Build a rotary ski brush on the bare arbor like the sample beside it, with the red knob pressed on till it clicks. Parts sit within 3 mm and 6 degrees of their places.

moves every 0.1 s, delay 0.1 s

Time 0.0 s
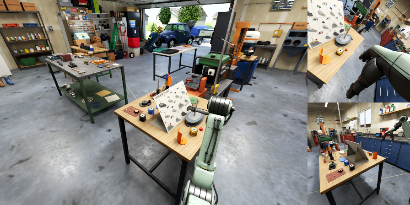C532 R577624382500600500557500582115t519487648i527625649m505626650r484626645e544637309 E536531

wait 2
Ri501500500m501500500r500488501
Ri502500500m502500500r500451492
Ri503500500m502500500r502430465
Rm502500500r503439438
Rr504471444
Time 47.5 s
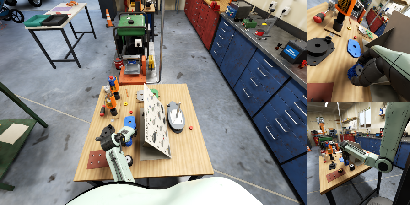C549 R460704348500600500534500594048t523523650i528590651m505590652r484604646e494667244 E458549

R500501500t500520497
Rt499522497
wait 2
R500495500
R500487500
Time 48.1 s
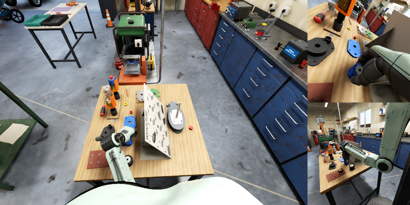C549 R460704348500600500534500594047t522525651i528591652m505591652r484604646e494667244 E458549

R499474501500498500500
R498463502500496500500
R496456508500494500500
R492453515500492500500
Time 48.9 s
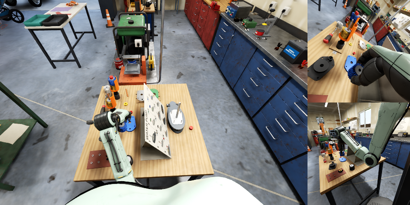C549 R453672360500600500516500599047t522524651i528591652m505591652r484604646e485664262 E458549

R480468535500491500500
R480468535501492500500
R480468535501492500500
R480468535501491500500
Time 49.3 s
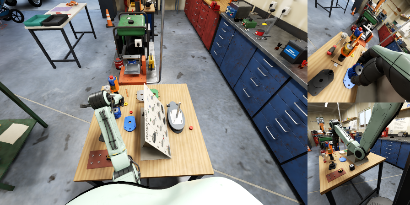C549 R444658375501600500503500600047t522524651i528591652m505591652r484604646e477655282 E458549

R480468534500491501500
R480468534500491501500
R480468535501491501500
R480468535501492501500
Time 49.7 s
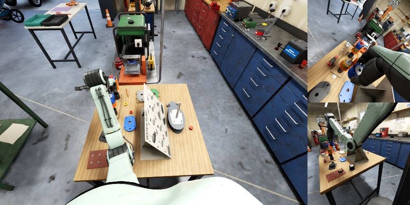C549 R434644391500600499488501599047t522524651i528591652m505591652r484604646e470643299 E458549

R482470532501493500500
R484475527501493500500
R489482519501495501500
R493489512501497501500
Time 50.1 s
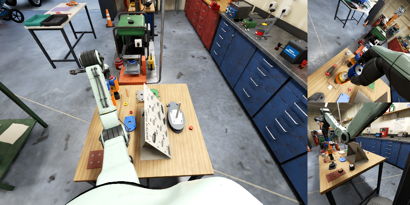C549 R427632404501600499477501597047t522524651i528591652m505591652r484604646e465628312 E458549

R497495505
R499499501
hold
hold
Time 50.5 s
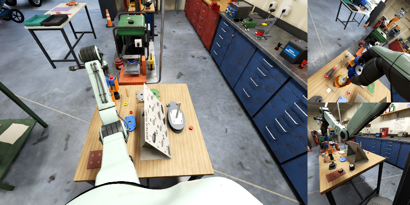C549 R425630406500600499476501597047t522524651i528591652m505591652r484604646e464624315 E458549

R500505500
R501513500
R501522499500501501500
R500528499
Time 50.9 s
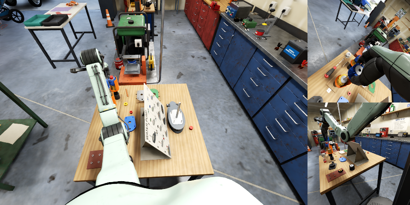C549 R426634406500600500476500597047t522524651i528591652m505591652r484604646e465626314 E458549

R500525500
R500519500
R500514500
R500512500
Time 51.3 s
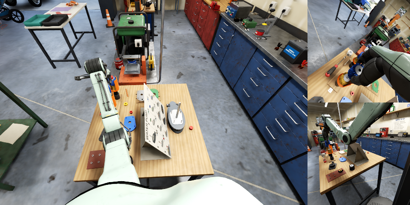C549 R426644406499600500476500597047t522524651i528591652m505591652r484604646e467631310 E458549

R500510499
R500511499
R500517500
R500522500
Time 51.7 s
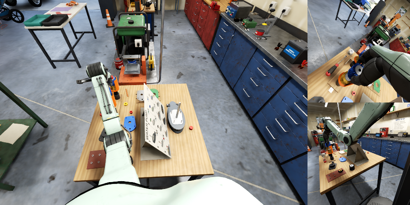C549 R425650406499600500476500597047t522524651i528591652m505591652r484604646e467633309 E458549

R500522500
R500519500
R500514500
R500509500
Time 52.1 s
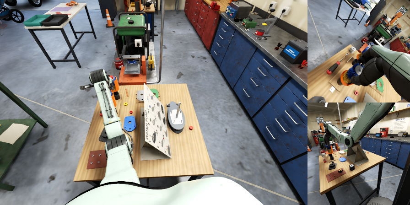C549 R425659406499600499476500597047t522524651i528591652m505591652r484604646e468636306 E458549

hold
hold
Rt497503499i500496500m500496499
Rt495479498i500508500m500510500
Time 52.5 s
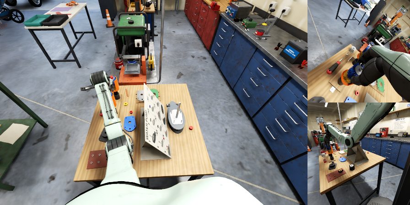C549 R425660406499600500477500597047t522524651i528591652m505591652r484604646e469637305 E458549

Rt494474497i500512500m500511500
Rt496474496m500511500
Rt498493498i500503499m500503499
Rt500508500i499498499m500498499
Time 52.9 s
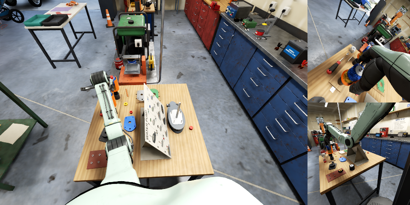C549 R425661406499600500477500597084t516498648i528603652m505602652r484604646e469637305 E458549

Rt501514501
Rt501511501i499498499m500498499
hold
Rt500503500
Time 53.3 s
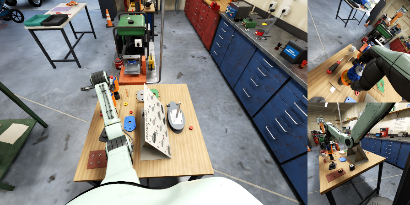C549 R425661406499600500477500597067t517512648i527599650m505599650r484604646e469637305 E458549

Rt500502500
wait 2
Rt502496500i500504500m500504500r500499500
Rt502493500i500507500m500507500r500502500
Rt502490500i500510500m500510500r500506500
Rt501489500i500511500m500511500r500509500
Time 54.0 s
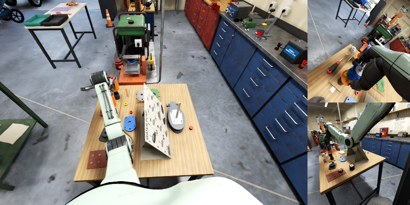C549 R425661406499600500477500597072t519511648i527602650m505602650r484604646e469637305 E458549

Rt501489500i500510500m500511500r500511500
Rt500489501i500510500m500511500r500511500
Rt500491500i500509500m500511500r500509500
Rt500492499i500506500m500510500r500508500
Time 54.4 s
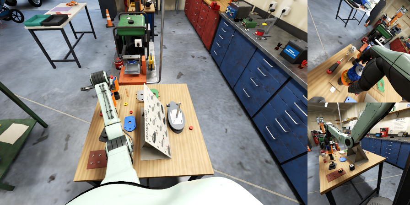C549 R425661406499600500477500597100t520496649i527616650m505616650r484617646e469637305 E458549

Rt500494499r500506500
Ri500504499
R500498500t500505501i500498500m500497500r500496499
R500492500t500510501i500494500m500493499r500492500
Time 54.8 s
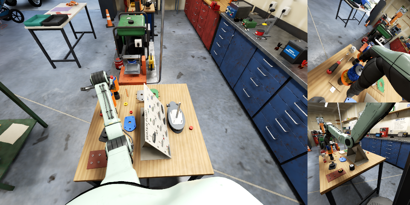C549 R425661406499600500477500597115t519488648i527623650m505625650r484626646e469637305 E458549

R499483501t500512501i500490500m500490500r500489500
R497474504t500511500i500493499m500489500r500490500
R502473509500501500500t500510500i500493499m500489500r500489500
R516480516500502500500t500510500i500492500m500489500r500489500
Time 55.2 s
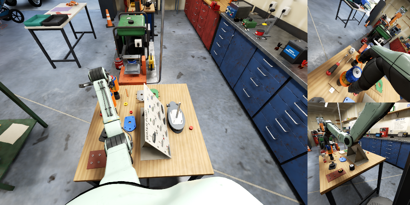C549 R425654407499600500477500597094t520501649i527613650m505615650r484614646e468634308 E458549

R531484519500502500500t500511500i500490500m500489500r500489500
R542482514500502500500t500509500i500490500m500489500r500490500
R547478508500502500500t500501500i500499500m500499500r500497500
R547477506500502500500t500512499i500493500m500497499r500497500
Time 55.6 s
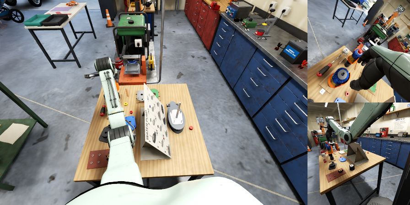C549 R437645414499600500480500598069t520513649i527602650m505601650r484600646e472629314 E458549

R546477506500502500500t500499500i500498500m500498500
R546478506500502499500t500501500i500496500m500496500
R548478507500502499500
R548478506499502500500
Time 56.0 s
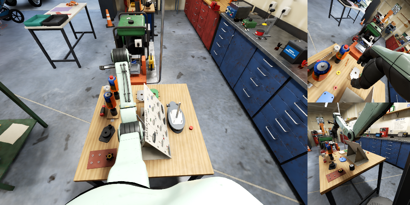C549 R458635417499600500482500598062t520516649i527597650m505598650r484598646e482627319 E458549

R548479505499502500500
R549482503500502500500
R550485501500503500500
R551489498500503499500
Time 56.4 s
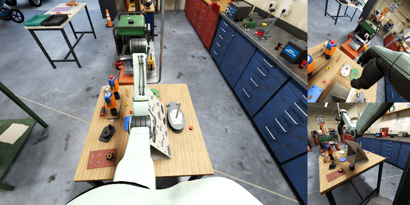C549 R480626420499600500485500599062t520516649i527597650m505597650r484598646e493622323 E458549

R551494496500503499500
R551499493500503500500
R551505490500504500500
R549511486500505500500
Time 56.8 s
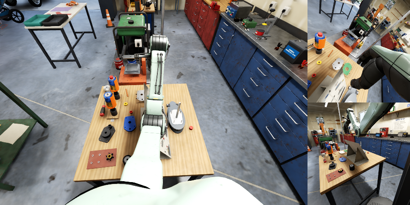C549 R503623418499600500490500599062t520516649i527597650m505597650r484598646e505621323 E458549

R546516483500505500500
R543521481500504499500
R540526479499504499500
R536529477499505500500
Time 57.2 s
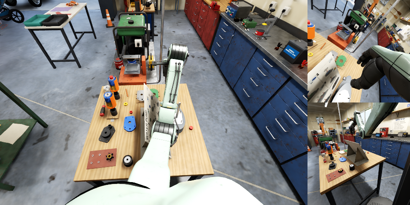C549 R526631410500600500498500600062t520516649i527597650m505597650r484598646e517630315 E458549

R533532475500505500500
R531534474500504499500
R529535474500504499500
R528536475500505500500
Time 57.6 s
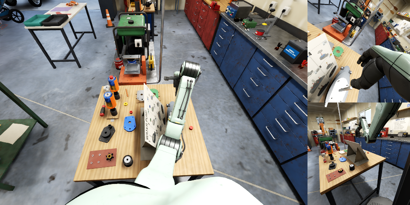C549 R540644401500600500504500600062t520516649i527597650m505597650r484598646e521639305 E458549

R528536475499505500500
R528536475499504500500
R528536474500504500500
R528536474500505499500
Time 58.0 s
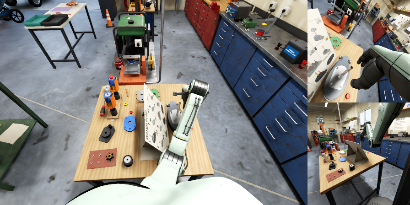C549 R554662388499600500512500599062t520516649i527597650m505597650r484598646e523650289 E458549

R527537476500504499500
R525541479500504500500
R521542485500503500500
R515542492
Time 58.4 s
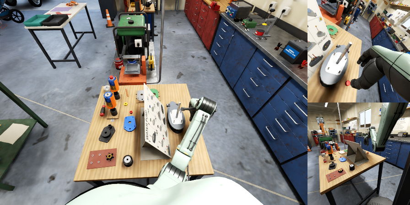C549 R565677379499600500517500598062t520516649i527597650m505597650r484598646e523654281 E458549

R510536497500501499500
R505525499
R502514500
hold
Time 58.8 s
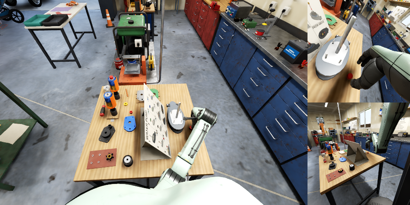C549 R570693377500600500519500598062t520516649i527597650m505597650r484598646e523656277 E458549

hold
hold
hold
R500504500t500502500i500497500m500497500r500497500
R500510500t500504500i500495500m500495500r500495500
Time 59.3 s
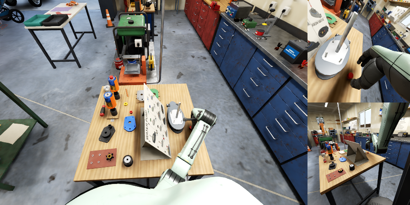C549 R570694377500600500519500598062t520516649i527597650m505597650r484598646e522656277 E458549

R500519500i500495500m500495500r500495500
R500525500t500504500i500495500m500495500r500495500
R499526500t500504500i500494500m500495500r500495500
R499523500t500504500i500494500m500495500r500495500
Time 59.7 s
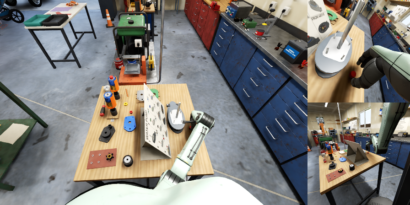C549 R570702377500600500519500598053t520520649i527592650m505592650r484592646e522657276 E458549

R500517500t500504500i500494500m500495500r500495500
R500511499t500505500i500494500m500495500r500495500
R500505499t500505500i500494500m500495500r500495500
Rt500505500i500494500m500495500r500495500
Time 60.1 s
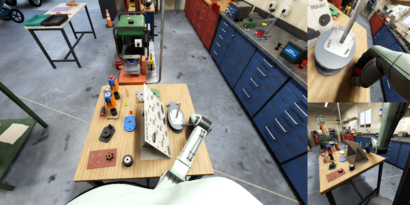C549 R570710377500600500519500598041t520524649i527584650m505585650r484586646e521657275 E458549

R500500500t500505500i500494500m500495500r500494500
Rt500505500i500494500m500495500r500494500
Rt500506500i500494500m500495500r500494500
Rt500506500i500494500m500495500r500494500
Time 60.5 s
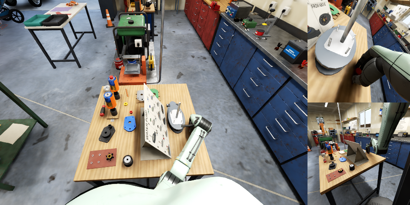C549 R570710377500600500519500598029t520530649i527576650m505579650r484579646e521657275 E458549

Rt500506500i500493500m500495500r500494500
Rt500501499i500498499m500495500r500494500
Rm500495500r500494500
Rt500501499m500495500r500494500
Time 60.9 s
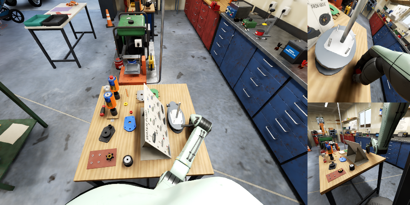C549 R570710377500600500519500598020t520533649i527572651m505573650r484571646e521657275 E458549

Rt500506499i500497499m500500499
Rt501513498i500493499m500499499
R500499500t501516496i500491498m500498498
R500494500t501514497
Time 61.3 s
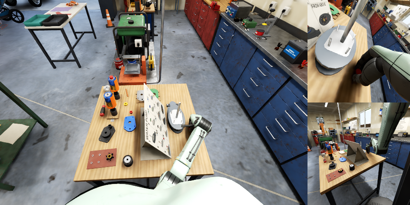C549 R570710377500600500519500598018t520535649i527571650m505572650r484566646e521657275 E458549

R500486502t501514497i500490497m501495498r500499500
R499476511m501494498
R498468522t501514496
R495464530t501515496
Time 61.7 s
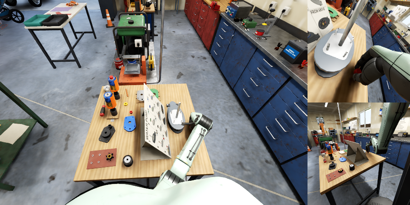C549 R570704379500600501519499598017t520535649i528571650m505572650r484565646e522656277 E458549

R491463535
R488463537i499490497
R484464537t501516496
R479466536
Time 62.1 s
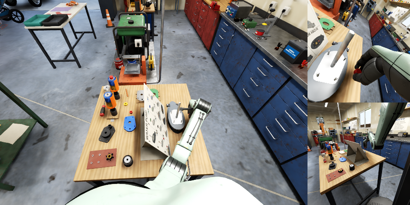C549 R566688394500600500519500598017t520535649i528571650m505572650r484565646e525649289 E458549

R476468535i499489496
R471470533t501517495
R468472532
R465475531m500494497
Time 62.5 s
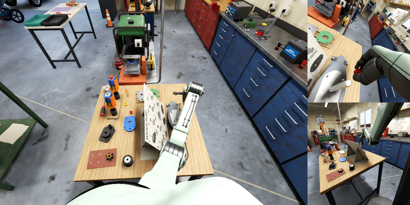C549 R555674409500600500519500598016t520535649i528570650m505572650r484565646e523641302 E458549

R462477529t502518495
R460479528i499489496
R459480528m501494498
R458480527
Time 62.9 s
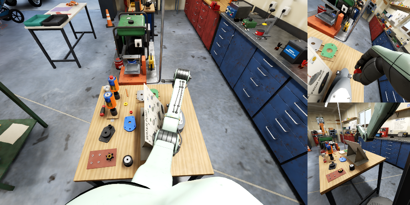C549 R538663423500600500519500598016t520536649i527570650m505572650r484565646e516633313 E458549

R457481526
R456481523
R455482521
R453483517
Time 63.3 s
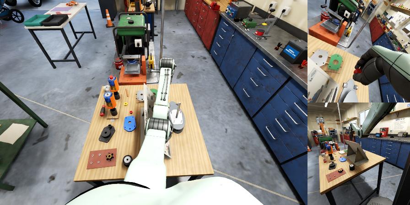C549 R519655434500600500519500598016t520536649i527571650m505572650r484565646e507623322 E458549

R451484513
R449485508
R448486504
R448489499
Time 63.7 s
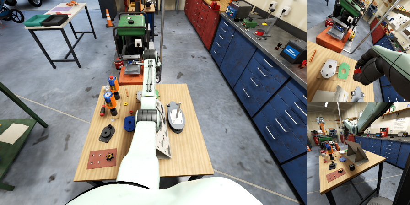C549 R497648440500600500519500598016t520536649i527571650m505572650r484565646e496616327 E458549

R448491494
R449493489
R450494484
R451496480
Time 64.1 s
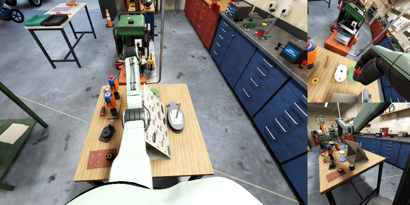C549 R473644437500600500519500598016t520536649i527571650m505572650r484565646e484616326 E458549

R452498477
R454500474
R455501471
R456501470
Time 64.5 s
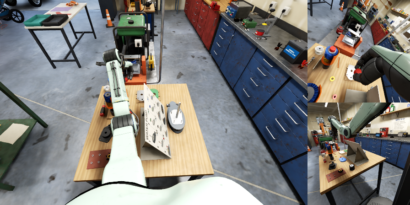C549 R452642427500600501519499598016t520536649i527571650m505572650r484565646e473621320 E458549

R457501470
R460501472
R464502475
R474501482
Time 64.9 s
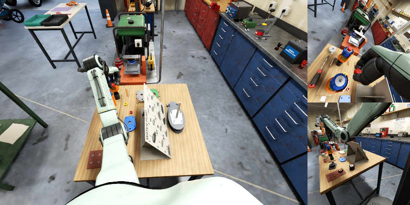C549 R433643413500600501519499598016t520536649i527571650m505572650r484565646e463627313 E458549

R485501490
R494501496
R499500499
hold
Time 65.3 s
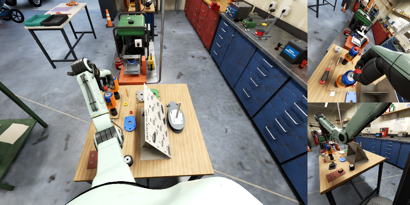C549 R425643408500600500519500598016t520536649i527571650m505572650r484565646e459628310 E458549

hold
R500506499
R500513499
R500517499
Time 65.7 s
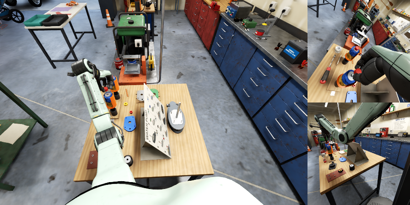C549 R425645407500600500519500598016t520536649i527571650m505572650r484565646e459628310 E458549

R500516500
R500513500
R500510500
R500509500
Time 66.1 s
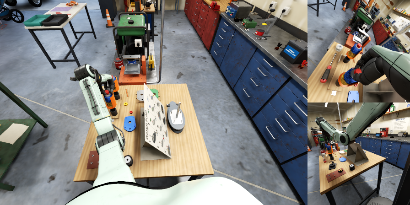C549 R425652407500600500519500598016t520536649i527571650m505572650r484565646e460631308 E458549

R500508500
R500504500
hold
hold
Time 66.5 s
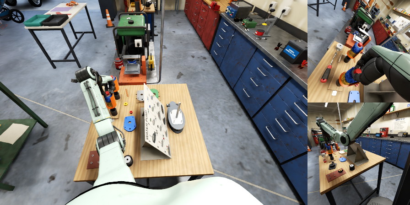C549 R425654407500600500519500598016t520536649i527570650m505572650r484565646e461632307 E458549

hold
Rt501509498i500494498m500496499
Rt500501500i500500501m500499500
Rt500499500i500501500m500501500r500501500
hold
Rt500499500i500501499m500501500r500502500
Rm500502500r500502500
Rt500496500i500505500m500506500r500506500
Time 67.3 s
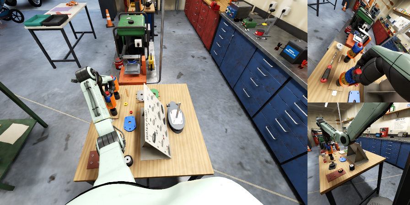C549 R425654407500600500519500598020t520533649i527572650m505573650r484566646e461632307 E458549

Rt500495499i500509499m500507499r500509500
Rt500496500i500507500m500505500r500511500
Rt500501500i500503500m500502500r500509500
R500497500t500503500
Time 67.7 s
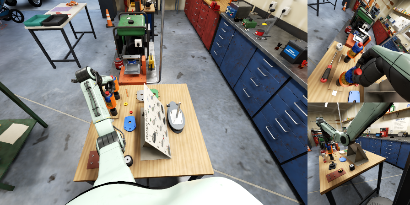C549 R425655407500600500519500598032t519529649i527580650m505580650r484575646e461632307 E458549

R500492500
R502487503t500502500
R504484507t500501500
R506488511
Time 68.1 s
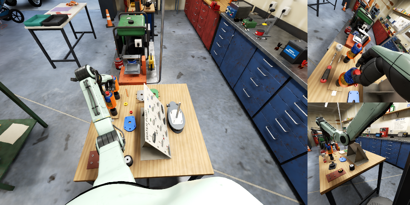C549 R426651408500600500519500598029t520532649i527580650m505580650r484580646e461631308 E458549

R508499513
R506508510
R502511504
R501513500
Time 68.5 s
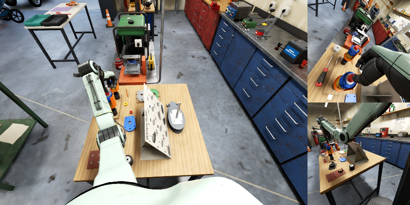C549 R428650413500600500519500598029t519532649i527580650m505580650r484580646e461627311 E458549

R500517500
R500521501t500501500
R500524501
R501525501
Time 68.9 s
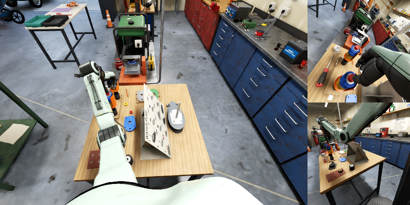C549 R428650414499600500519500598029t519532648i527580650m505580650r484580646e461627313 E458549

R501525501
hold
hold
R501521501t500497501i500503500m500502500r500503500
